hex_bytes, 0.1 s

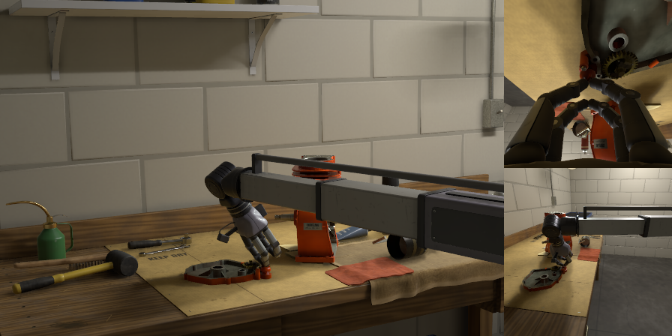R 34 478 1750, 45 87 23, -45 0 89, 0, tips 18 -6 146, 18 10 146, -18 6 146, -18 -6 146. Camera 531, 0 14 99, 100 2 0

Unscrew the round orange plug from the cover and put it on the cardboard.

7FF8228006C98015E7FEF800800800800800800800800800800800800
